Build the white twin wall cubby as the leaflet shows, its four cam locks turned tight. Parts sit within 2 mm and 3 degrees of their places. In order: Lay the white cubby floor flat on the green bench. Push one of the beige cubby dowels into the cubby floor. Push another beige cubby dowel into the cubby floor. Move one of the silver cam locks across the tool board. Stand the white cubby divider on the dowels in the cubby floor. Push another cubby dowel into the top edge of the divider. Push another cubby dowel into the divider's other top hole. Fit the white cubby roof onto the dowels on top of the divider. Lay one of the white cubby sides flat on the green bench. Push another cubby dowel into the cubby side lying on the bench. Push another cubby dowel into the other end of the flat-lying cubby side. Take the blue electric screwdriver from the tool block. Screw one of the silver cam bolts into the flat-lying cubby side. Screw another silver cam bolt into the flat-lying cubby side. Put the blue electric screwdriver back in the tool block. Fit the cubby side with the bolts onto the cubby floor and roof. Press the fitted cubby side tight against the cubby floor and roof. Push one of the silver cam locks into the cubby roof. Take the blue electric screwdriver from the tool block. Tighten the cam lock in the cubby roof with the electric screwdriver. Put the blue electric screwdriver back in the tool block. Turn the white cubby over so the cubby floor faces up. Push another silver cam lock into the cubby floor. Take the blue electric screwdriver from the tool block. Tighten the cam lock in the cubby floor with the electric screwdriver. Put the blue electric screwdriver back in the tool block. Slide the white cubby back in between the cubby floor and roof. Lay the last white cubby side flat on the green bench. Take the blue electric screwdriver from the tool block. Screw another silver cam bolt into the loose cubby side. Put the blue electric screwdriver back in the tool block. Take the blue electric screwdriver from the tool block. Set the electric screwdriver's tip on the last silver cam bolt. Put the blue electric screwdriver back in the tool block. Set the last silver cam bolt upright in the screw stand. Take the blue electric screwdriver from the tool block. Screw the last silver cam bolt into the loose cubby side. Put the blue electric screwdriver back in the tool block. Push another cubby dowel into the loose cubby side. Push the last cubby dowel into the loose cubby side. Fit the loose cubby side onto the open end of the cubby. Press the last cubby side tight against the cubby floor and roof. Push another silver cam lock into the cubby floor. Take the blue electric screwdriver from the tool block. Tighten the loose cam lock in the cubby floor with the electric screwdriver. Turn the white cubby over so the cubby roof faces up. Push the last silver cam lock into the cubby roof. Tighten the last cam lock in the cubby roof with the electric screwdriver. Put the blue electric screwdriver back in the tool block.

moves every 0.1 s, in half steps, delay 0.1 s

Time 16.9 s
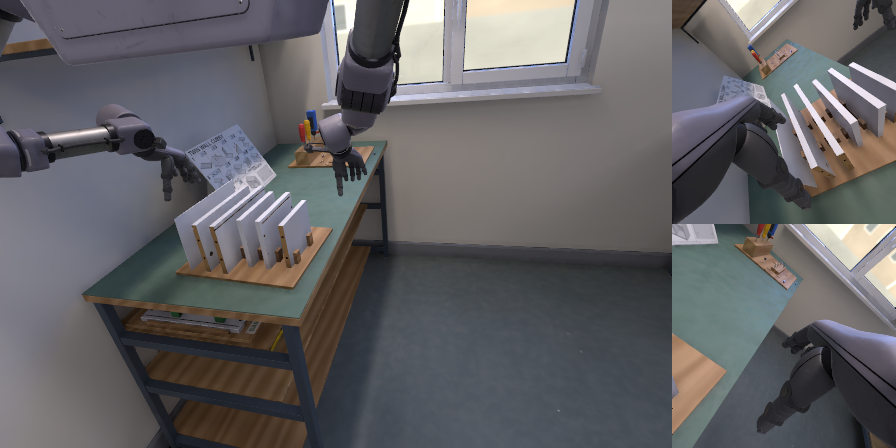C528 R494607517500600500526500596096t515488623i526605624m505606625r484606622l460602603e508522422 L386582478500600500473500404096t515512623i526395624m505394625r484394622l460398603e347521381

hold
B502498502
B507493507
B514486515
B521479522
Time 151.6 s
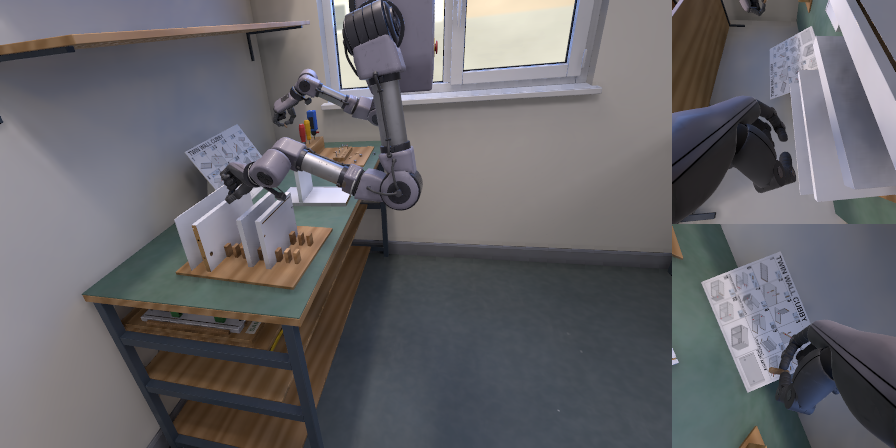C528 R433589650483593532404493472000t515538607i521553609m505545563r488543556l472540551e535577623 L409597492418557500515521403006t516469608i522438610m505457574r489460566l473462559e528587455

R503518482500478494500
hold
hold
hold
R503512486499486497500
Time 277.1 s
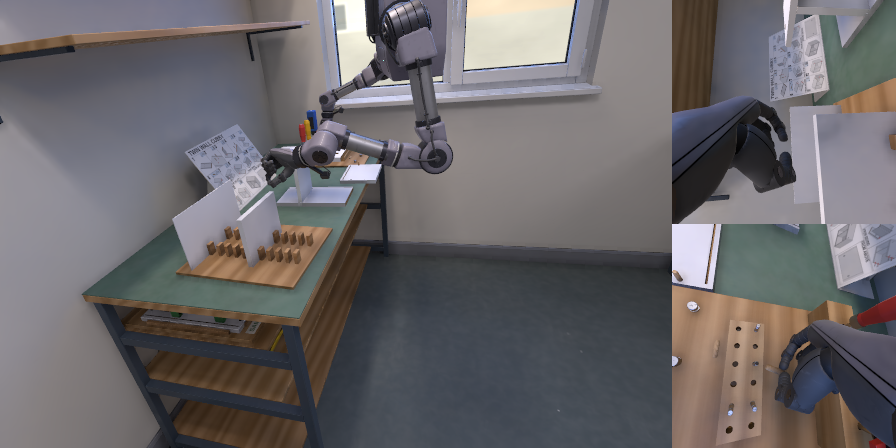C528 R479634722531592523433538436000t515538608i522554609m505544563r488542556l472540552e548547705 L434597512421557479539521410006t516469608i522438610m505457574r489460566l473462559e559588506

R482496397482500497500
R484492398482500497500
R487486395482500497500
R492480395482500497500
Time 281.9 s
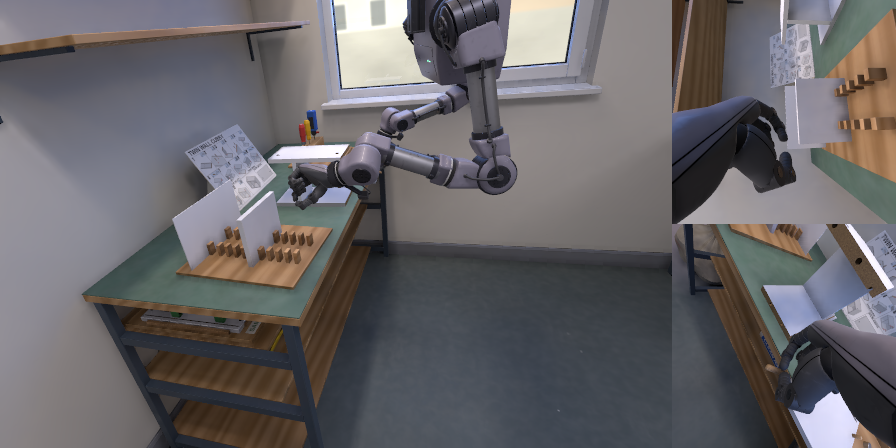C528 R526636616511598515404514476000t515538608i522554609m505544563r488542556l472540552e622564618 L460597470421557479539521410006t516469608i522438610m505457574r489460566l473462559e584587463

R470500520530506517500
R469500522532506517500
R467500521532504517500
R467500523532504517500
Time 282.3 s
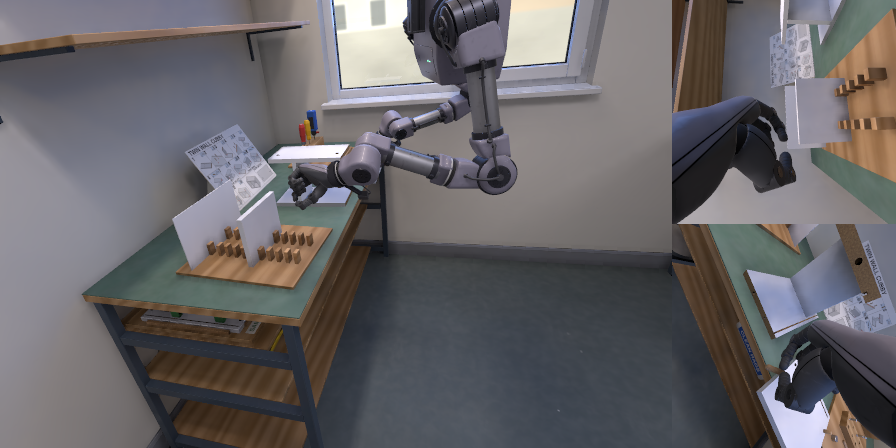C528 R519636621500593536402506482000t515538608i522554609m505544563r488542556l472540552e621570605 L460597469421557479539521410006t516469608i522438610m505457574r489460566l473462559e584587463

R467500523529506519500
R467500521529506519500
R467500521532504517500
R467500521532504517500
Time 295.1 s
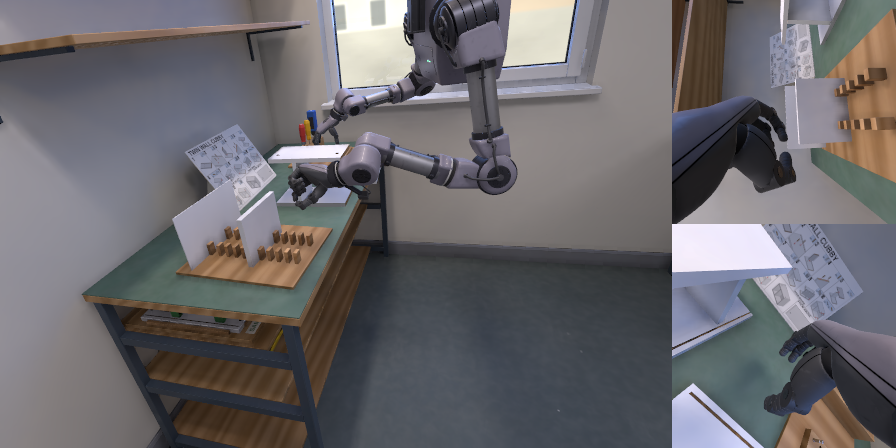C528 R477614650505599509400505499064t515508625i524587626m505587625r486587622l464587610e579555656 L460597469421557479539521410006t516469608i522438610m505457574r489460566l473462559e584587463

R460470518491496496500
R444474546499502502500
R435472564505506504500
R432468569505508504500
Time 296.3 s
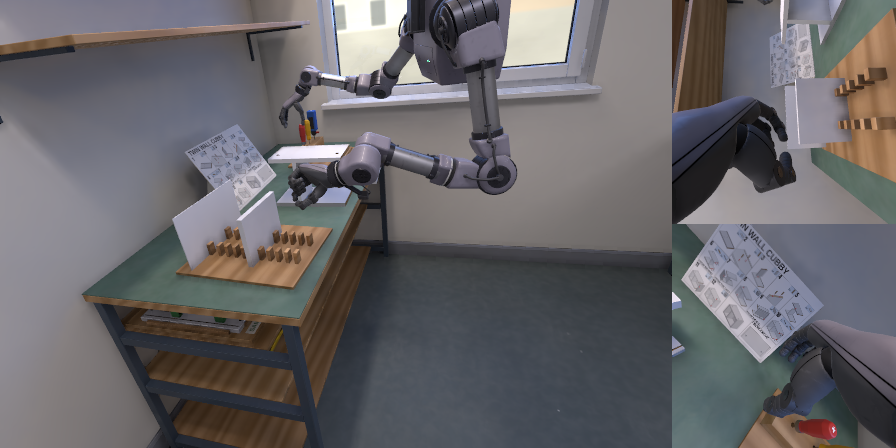C528 R437588678501600500400501501065t515507625i524587625m505587626r486587622l464587610e532553648 L460597469421557479539521410006t516469608i522438610m505457574r489460566l473462559e585587463

hold
R503502499
hold
B502497498
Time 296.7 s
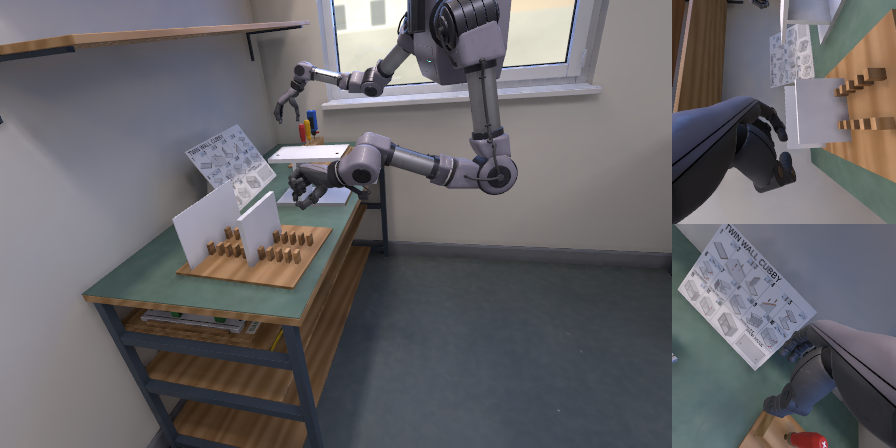C528 R435586679500600500400500500065t515507625i524587625m505587626r486587622l464587609e531553648 L460597469421557479539521410006t516469608i522438610m505457574r489460566l473462559e584587463

B508489490
B516478480
B524466469
B530457462
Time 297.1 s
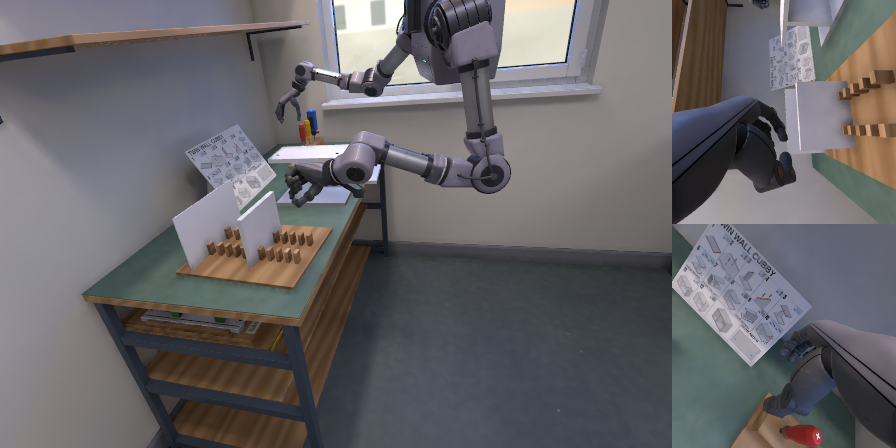C528 R437587690500600500400500504065t515507625i524587625m505587626r486587622l464587609e532553659 L453597480420557482535521409006t516469608i522438610m505457574r489460566l473462559e575587471

B533452457
B534450456
B533451457
B530456461
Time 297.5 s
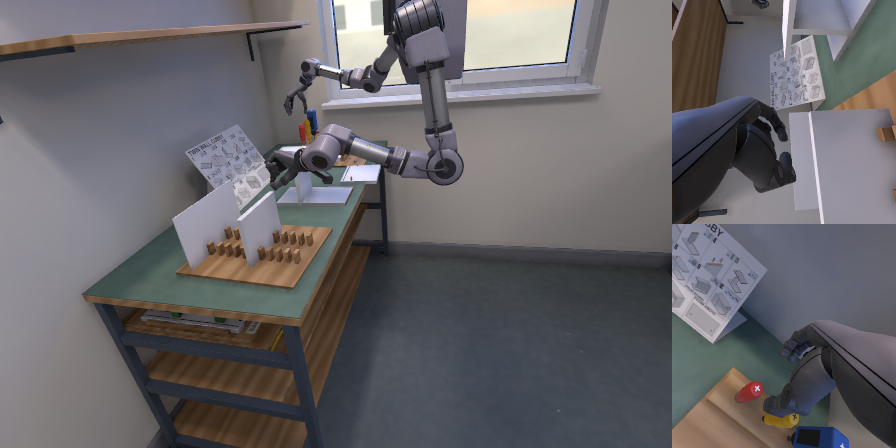C528 R444586729500600500401500517065t515507625i524587625m505587626r486587622l464587609e534553685 L433597518418557493523521405006t516469608i522438610m505457574r489460566l473462559e553588494

B526463467
B519473475
B510486487
hold
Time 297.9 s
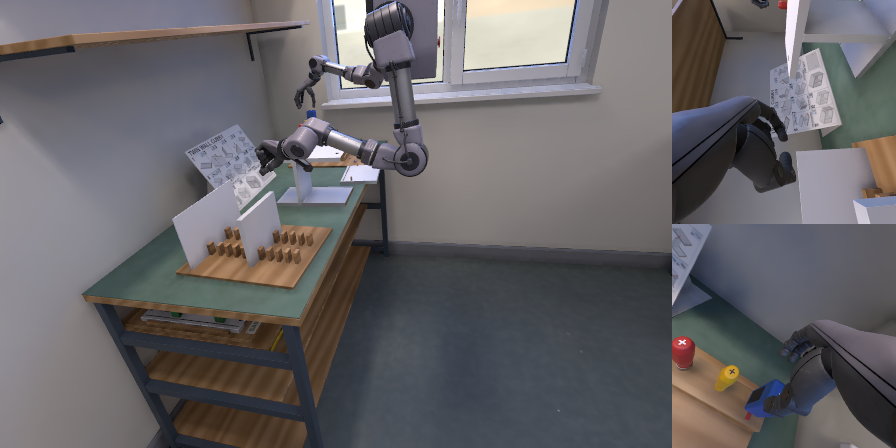C528 R452585755500600500403500526065t515507625i524587625m505587626r486587622l464587609e538553700 L422597546418557500515522404006t516469608i522438610m505457574r489460566l473462559e541588508

hold
hold
hold
hold
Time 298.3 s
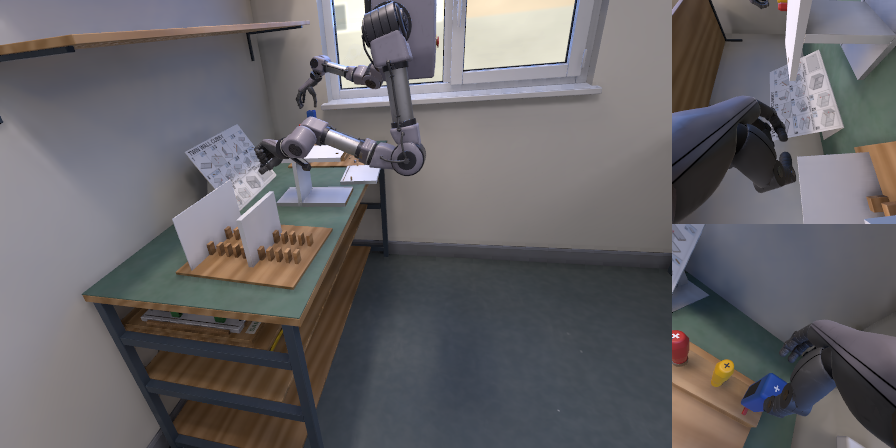C528 R452586755500600500403500526065t515507625i524587625m505587626r486587622l464587609e538553700 L423597545418557500515521403006t516469608i522438610m505457574r489460566l473462559e542587507

hold
R505500498
R508498497
R507498499500502500500
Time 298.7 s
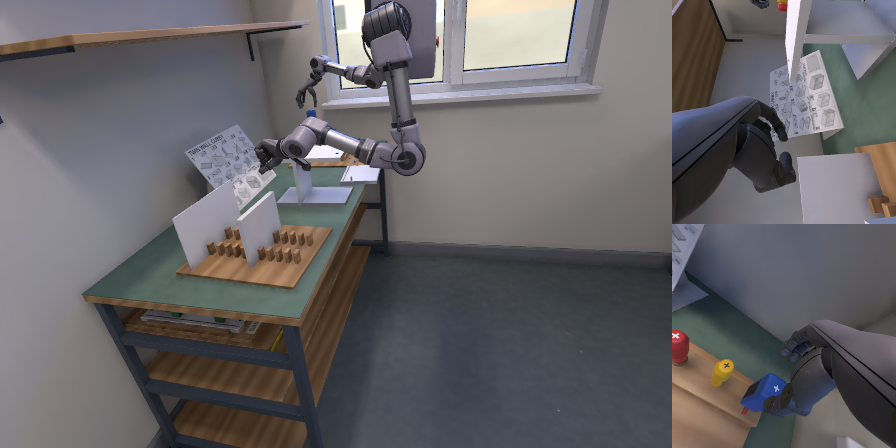C528 R453586754500600500403500526065t515507625i524587625m505587626r486587622l464587610e539553700 L422597546418557500515521403006t516469608i522438610m505457574r489460566l473462559e542587508

hold
R500500500
hold
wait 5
R500522500
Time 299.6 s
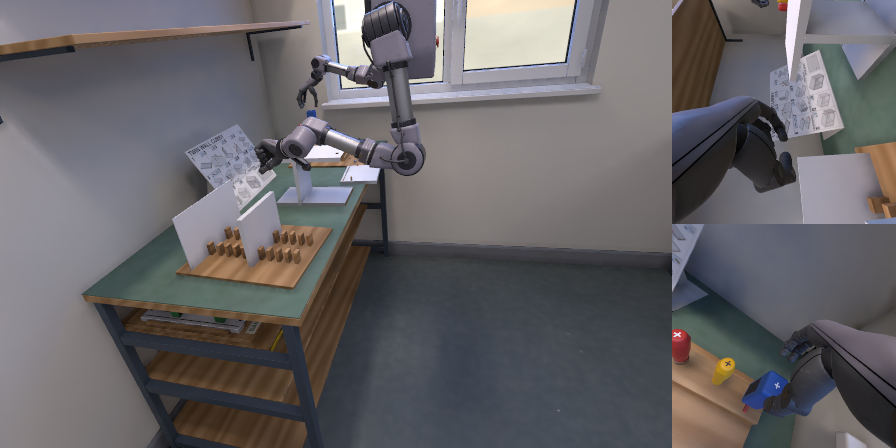C528 R453586754500600500404500527065t515507625i524587625m505587626r486587622l464587609e540553701 L423597546418557500515521403006t516469608i522438610m505457574r489460566l473462559e542587508

R500544500502500501500
R503554499
R502554501
R499550502499500502500
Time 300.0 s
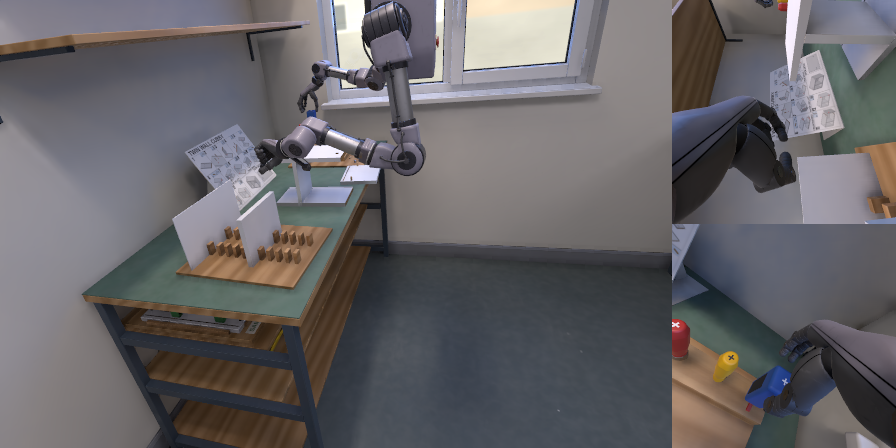C528 R454595754500600500404500527065t515507625i524587625m505587626r486587622l464587609e539556698 L423597546418557500515521403006t516469608i522438610m505457574r489460566l473462559e542587508

R500550500
R500552500
R502548501
R500530500
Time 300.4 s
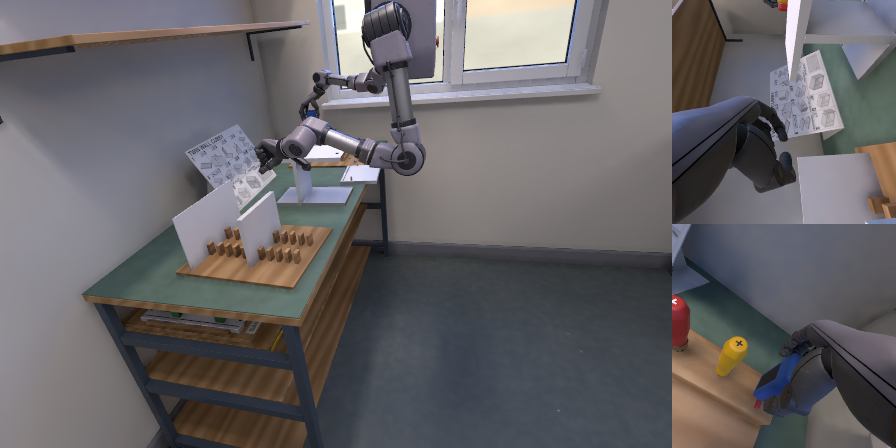C528 R454606755499600500404499527065t515507625i524587625m505587626r486587622l464587610e538559695 L423597546418557500515521403006t516469608i522438610m505457574r489460566l473462559e542587508

hold
hold
hold
Rt500501500i500498500m500498500r500498500l500499500
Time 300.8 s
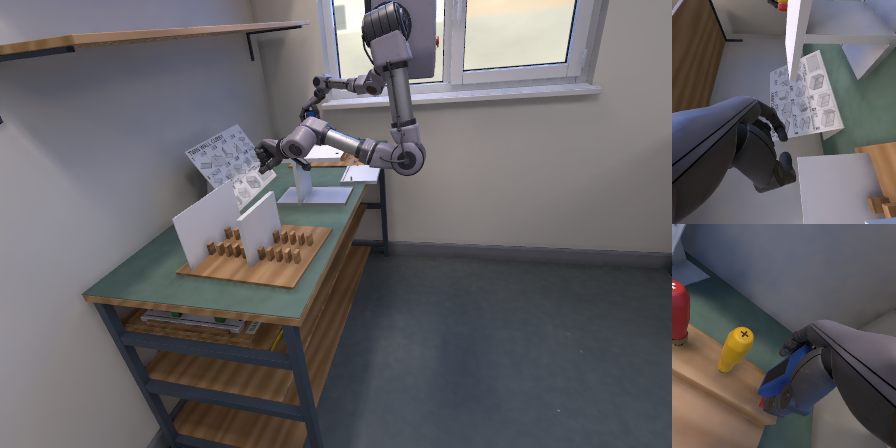C528 R454608755499600500404499527065t515507625i524587625m505587626r486587622l464587609e537559695 L422597546418557500515521403006t516469608i522438610m505457574r489460566l473462559e542587508

Rt500504500i500495500m500495500r500495500l501495500
Rt500508500r501492500
Rt500509500i500495500m500495500r500495500l501496500
Rt500504500i500495500m500494500r500495500l501496500
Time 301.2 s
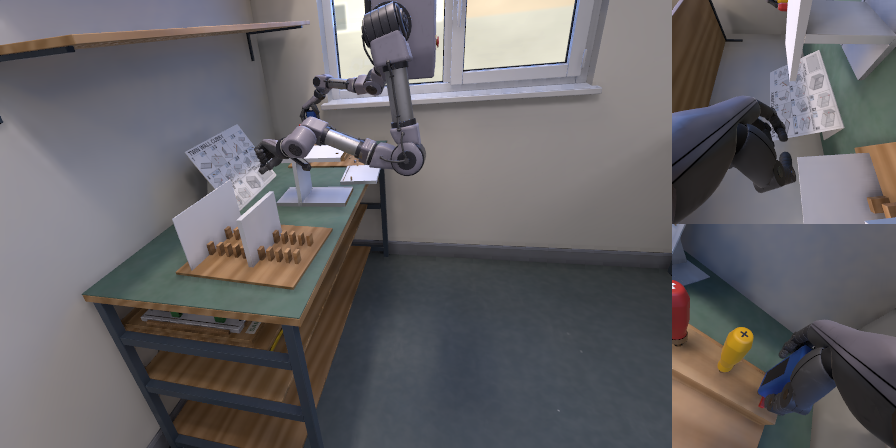C528 R454608755499600500404499527053t515514625i524582625m505582626r486580622l465582610e537559695 L422597546418557500515521403006t516469608i522438610m505457574r489460566l473462559e542587508

Rt500503500i500495500r500497500l501496500
Rt500508499i500495500m500497499r500497500
Rt499500500i500499500r500499500l500500499
Rt500502500i500498500m500498500r500497500l500498500
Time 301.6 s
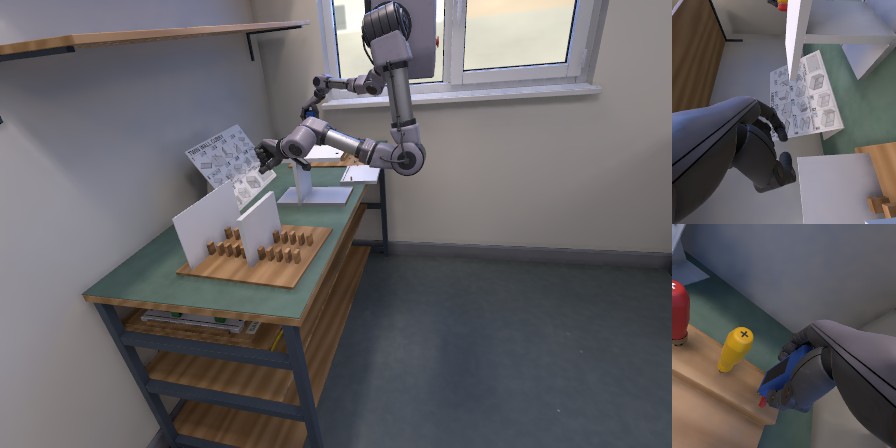C528 R454608755499600500404499527043t515519624i523576625m505577625r487577622l465578609e537559695 L423597546418557500515521403006t516469608i522438610m505457574r489460566l473462559e542587508

R500498500t500498500i500495500m500495500r500495500l501495500
Rl501494500
R500496500i500495500m500495500r500495500l501495500
Ri499494500m500495500r500495500l501495500
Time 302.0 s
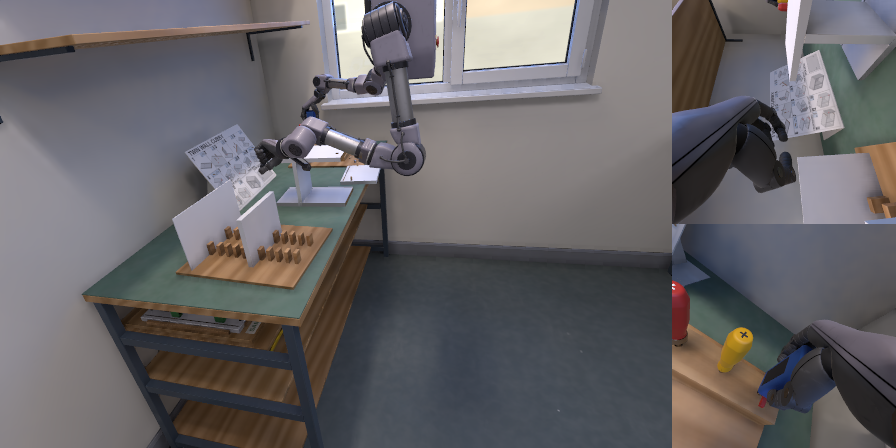C528 R454608755499600500404499527041t515517624i523572626m505573625r487572622l467572609e538559695 L423597546418557500515521403006t516469608i522438610m505457574r489460566l473462559e542587508

R499496502i500499500m500495500r500495500l501495500
R499494502t500502500i500498500m500499500r501494500l501495500
R500494500t501520497i499492498m500497499l501496500
R500494500t502535491i499483495m500493497r500496499
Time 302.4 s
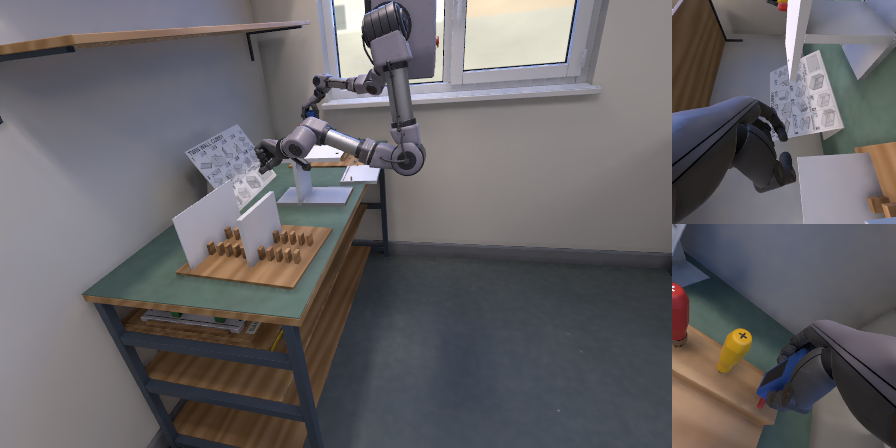C528 R454607755499600500404499527039t515516625i523570626m505570626r487568623l468567609e538559695 L423597546418557500515521403006t516469608i522438610m505457574r489460566l473462559e542588508

R500494500t504543485i498478493m500490496r500493498
Rt503541485
Rt504542485i498476492m500487496l500498500
Ri498475492
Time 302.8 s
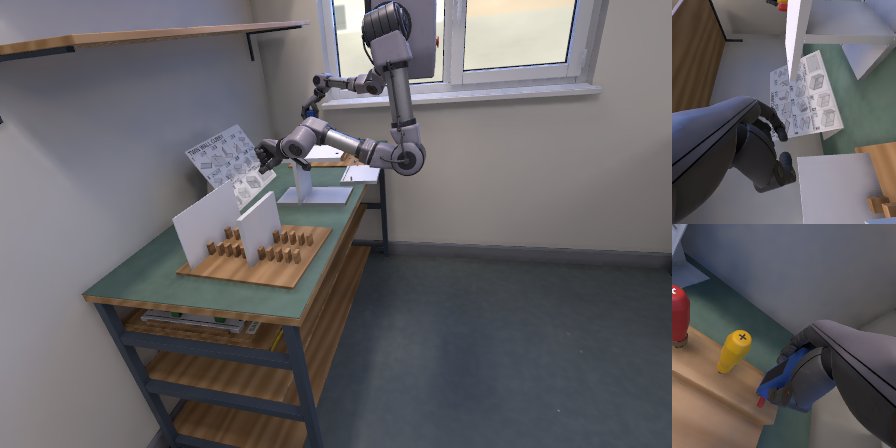C528 R454607755499600500404499527036t515519624i523570626m505570625r487569623l468565609e538559695 L423597546418557500515521403006t516469608i522438610m505457574r489460566l473462559e542587508

hold
Rl500499500
R499494502
R499478502
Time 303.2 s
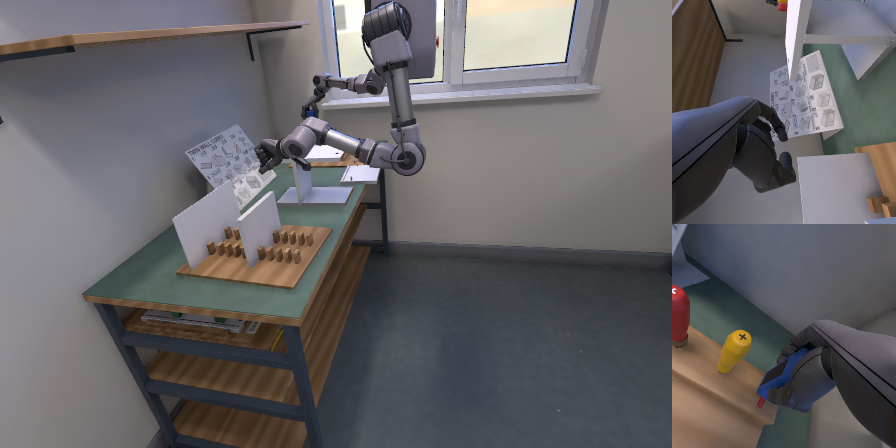C528 R454607755499600500404499527036t515519625i522570626m505569626r487568622l469563609e538559696 L423597546418557500515521403006t516469608i522438610m505457574r489460566l473462559e542587508

R499456502
R500444500
R500444500
R499448502
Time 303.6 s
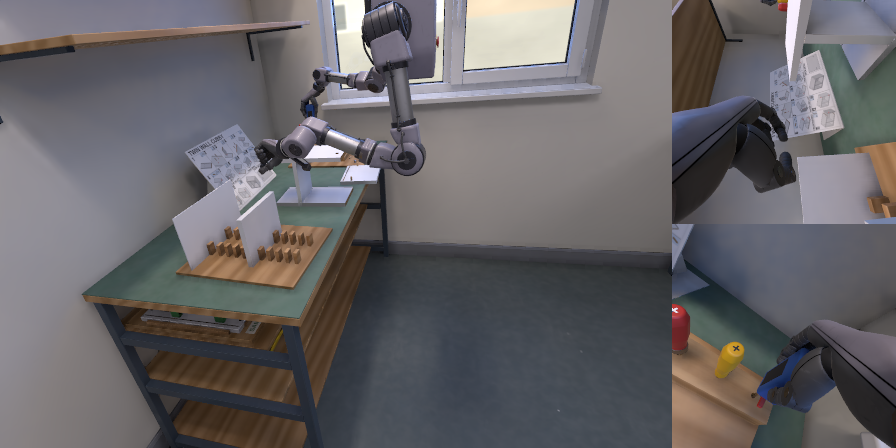C528 R454597754499600500404499527036t515519625i522569626m505569626r487568622l469563609e540556698 L423597546418557500515521403006t516469608i522438610m505457574r489460566l473462559e542587508

R499448502
R499450502
R500456500
R500470500
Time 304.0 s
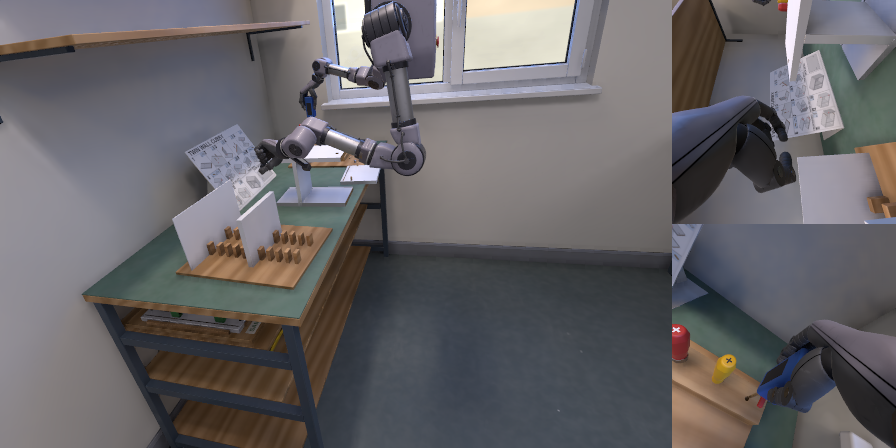C528 R454587755499600500404499527036t515519625i522569626m505569626r487568622l469563609e541553701 L423597546418557500515521403006t516469608i522438610m505457574r489460566l473462559e542587508

R500482500
hold
hold
R499498502
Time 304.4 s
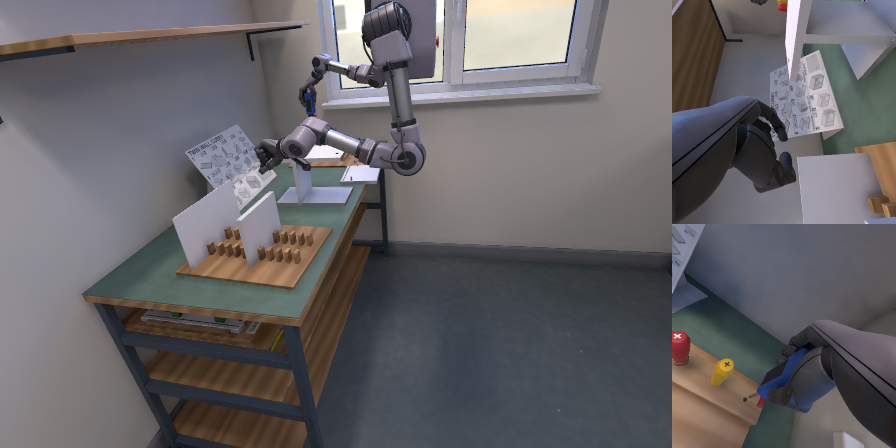C528 R454585755499600500404499527036t515519625i522569626m505569626r487568622l469563609e541552701 L423597546418557500515521403006t516469608i522438610m505457574r489460566l473462559e542587508

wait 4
B497503498
B489509490
B479518479
B469528469
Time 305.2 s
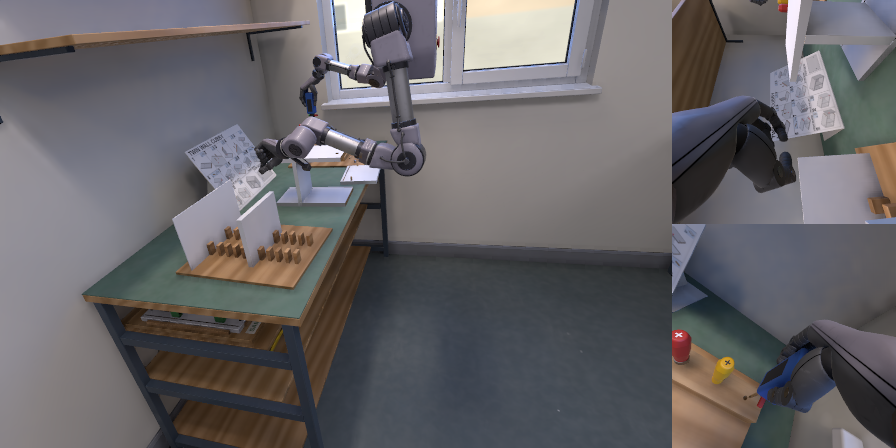C528 R459584754499600500404499528036t515519625i522569626m505569626r487568622l469563609e548552697 L424597546418557502513521403006t516469608i522438610m505457574r489460566l473462559e543588503

B462535461
B457539457
B456540455
B456540455
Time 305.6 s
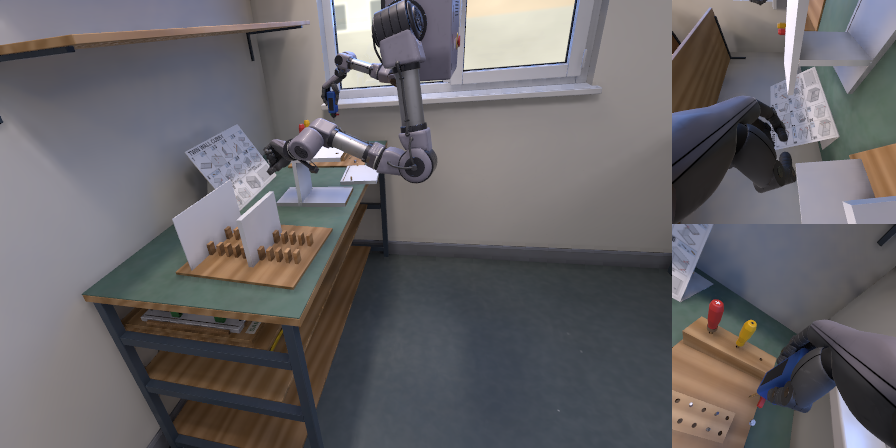C528 R493584744499600500408499539036t515519625i522569626m505569626r487568622l469563609e576552676 L433597542419557511501521402006t516469608i522438610m505457574r489460566l473462559e547588485

B461535460
B468528468
B478520477
B489510489
